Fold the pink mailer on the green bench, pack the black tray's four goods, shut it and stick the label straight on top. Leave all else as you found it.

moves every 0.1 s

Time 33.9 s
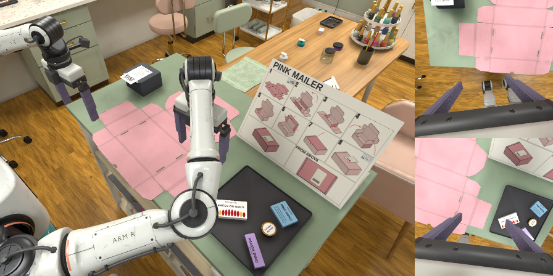C547 R492660385500600500581500442128e490624317 L393658426500600500581500442128e324615441

hold
R500498500 L500498500
R500492500e500492500 L500492500e500492500
R500484500e500483500 L500483500e500483500
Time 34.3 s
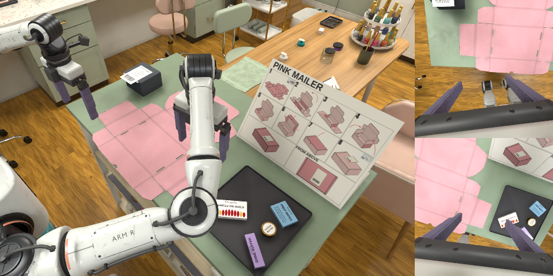C547 R492657385500600500581500442128e490623317 L393655426500600500581501442128e324614441

R500477500e500478500 L500477500e500478500
R500473500e499476501 L500474500e501476499
R500477500e500479501 L500478500e501479500
R500479500e500480500 L500479500e500480500
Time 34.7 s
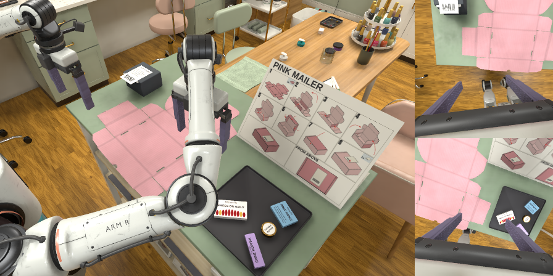C547 R492647385500600500581500442128e490613317 L393645426500600500581501442128e324604441

R500481500e500480500 L500480500e500480500
R500481500e500481500 L500481500e500481500
R500481500e500481500 L500481500e500481500
R500482500e500481499 L500482500e500481500
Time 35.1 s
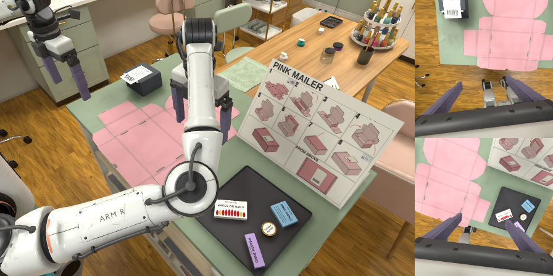C547 R492638385500600500581500442128e490604317 L393636426500600500581500442128e324596441

R500488500e501484498 L500487500e499484501
R500495500 Le499492501
hold
hold
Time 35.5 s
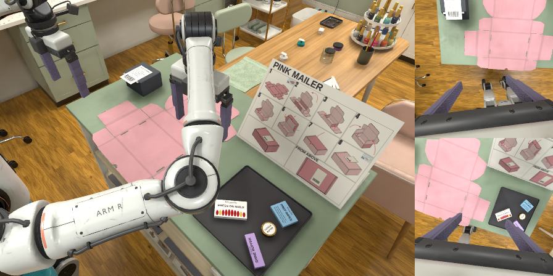C547 R492636385500600500581500442128e490600317 L393634426500600500581501442128e324592441

L500499500
hold
hold
L500500499
L501501497498498500500
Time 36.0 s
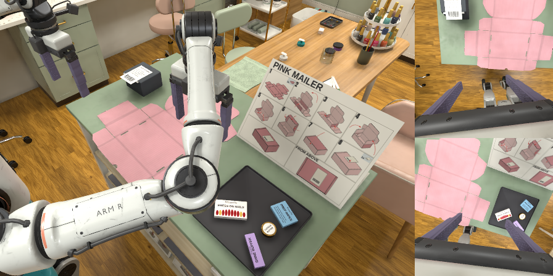C547 R492636385500600500581500442128e490600317 L393634426500600500581501442128e324591441

L502502494497496499500
L503503492495495499500
L503503489494493498500e496502501
L504503486492491498500e496499500
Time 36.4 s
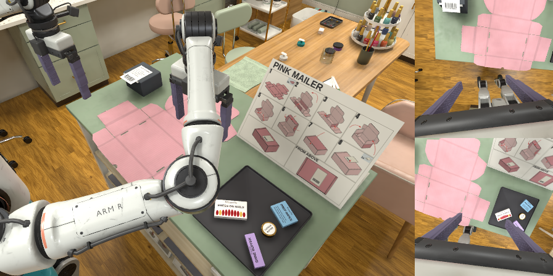C547 R492636385500600500581500442128e490600317 L395635422502600493586495449128e324593442

L505503484490489499500
L506503481488487499500
L507502478487485499500
L507501476485483500500e496503501
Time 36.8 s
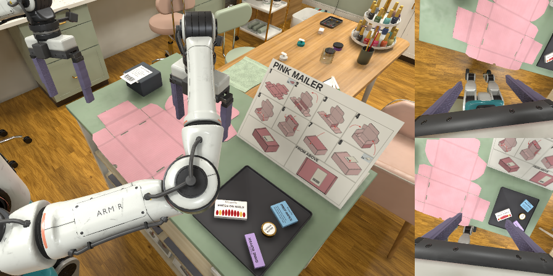C547 R492636385500600500581500442128e490600317 L397637414506597478594487468128e323595442

L508499474483481501500e494503501
L510496472481479502500e496505501
L511493471479478504500e494509502
L512490472477476506500e493509502
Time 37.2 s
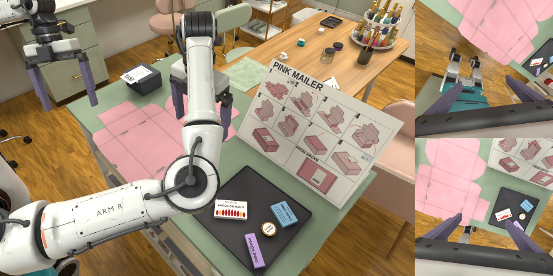C547 R492636385500600500581500442128e490600317 L401635402514588455599486503128e320597443

L513486472475474508500e492509502
L514483473473473510500e493507501
L516479475470473513500e492508501
L517475480468472515500
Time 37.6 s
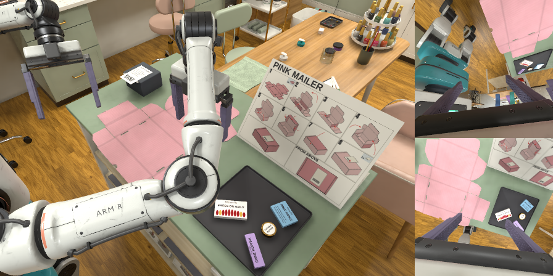C547 R492636385500600500581500442128e490600317 L408628390526567431589511543128e317600443

L519471485466472518500
L521469490464472521500
L523467498462473523500
L524467505459474525500
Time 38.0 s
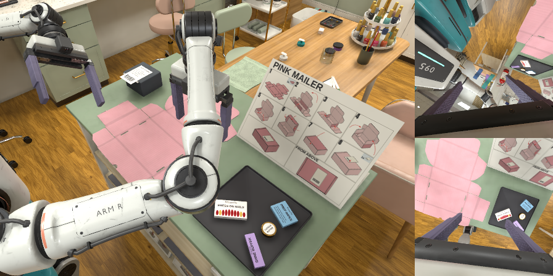C547 R492636385500600500581500442128e490600317 L417614386543536417555562556128e314604444

L525468513457475527500
L526471522455476529500
L527474531452477529500
L527479539450479530500
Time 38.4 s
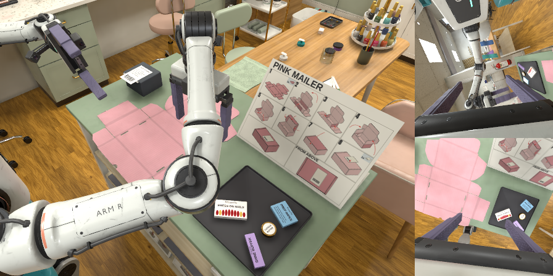C547 R492636385500600500581500442128e490600317 L427603393562507422511598517128e310609443

L526485546447480530500
L526492554444480529500
L526503561440480528500
L525516566438480528500
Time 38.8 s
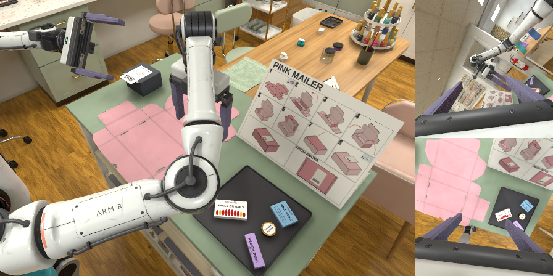C547 R492636385500600500581500442128e490600317 L440598418588483455475564428128e306612443

L522528563440479526500
L517538552448479524500
L512545537459481522500
L508548524468483522500
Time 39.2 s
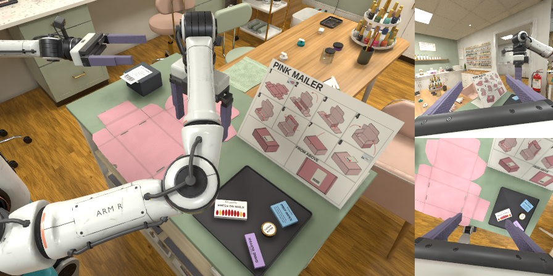C547 R492636385500600500581500442128e490600317 L447613441600497494493484401128e305615443

L502549513476485522500e505501501
L495548507482486523500e506505500
L488549503486488524500e504502500
L480545501490490524500e502495501
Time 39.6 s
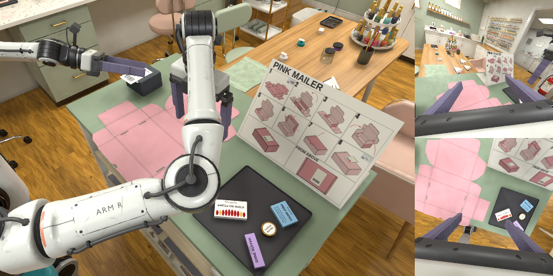C547 R492635385500600500581500442128e490599316 L446634445594531511524458413128e307616443

L473545500491491525500e501496501
L467541500492492525500e501497500
L462536499493493524500e498495500
L457533499494494524500e497495500
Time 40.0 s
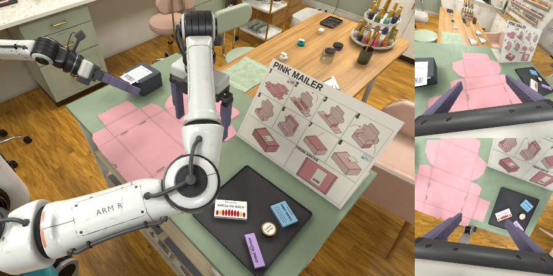C547 R492636385500600500581500442128e490600317 L432653445575564515550460423128e306614443

L454528499495494524500e497495500
L452523498495495522500
L451518496495496521500
L452514495495497521500
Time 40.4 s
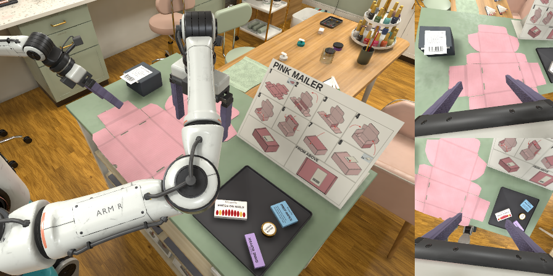C547 R492636385500600500581500442128e490600317 L414663443552584514565472429128e304612442

L453510495495498520500e496495500
L456507495496498518500e496498499
L459503494497498516500e497497500
L462501494497499515500e497496500
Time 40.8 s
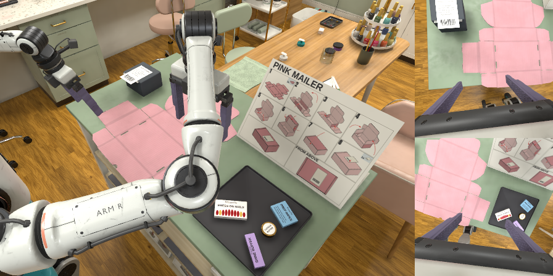C547 R492636385500600500581500442128e490600317 L392667440524597509574488433128e301610442

L466500494497500514500e497498500
L470499495497500512500
L474498496497500510500
L478497496498500509500
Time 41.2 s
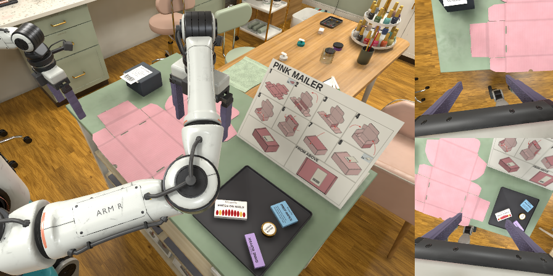C547 R492636385500600500581500442128e490600317 L379667438508600505575498434128e299609442

L483497497498500507500
L487498497499500505500
L491499498499500503500
L496500499499500502500
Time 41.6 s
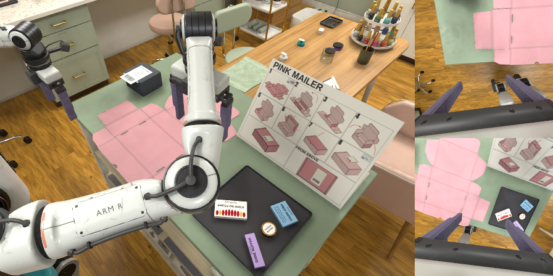C547 R492636385500600500581500442128e490600317 L372665436499600503575503434128e299608441

L499500500
hold
hold
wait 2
R498501501500501501500
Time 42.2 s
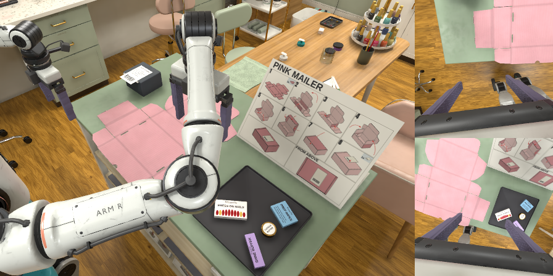C547 R492636385500600500581500442128e490600317 L371665436497600502575503434128e299608441

R495503502501502503500
R492505503502504504500
R489506504502505505500
R486506505502507507500e501501496
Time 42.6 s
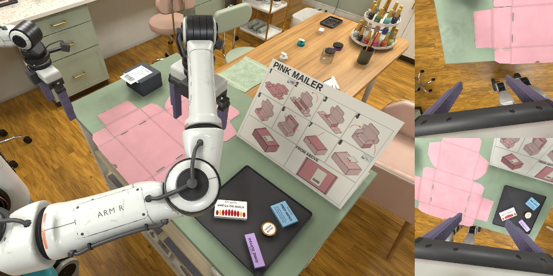C547 R488638386495600502578506438128e491602316 L372665436497600502575503434128e299608441

R482507506503509509500e502501493
R479507506503510511500e502504493
R475508506502511513500e502506493 L500500500
R473507507501513515500e502507492
